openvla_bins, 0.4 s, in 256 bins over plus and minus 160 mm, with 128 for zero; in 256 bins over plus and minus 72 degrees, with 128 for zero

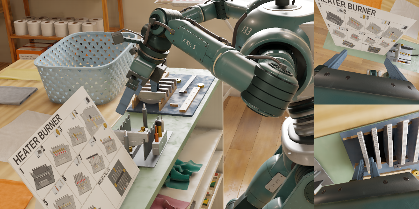R -7 -63 1937, 6 91 40, 30 -40 87, 17. L -66 -14 1239, -41 79 46, 25 -39 88, 110. Base. Camera 792, -5 -92 -40

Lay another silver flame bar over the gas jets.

129 144 134 128 129 128 51 128 128 128 128 128 128 255 128 128 128
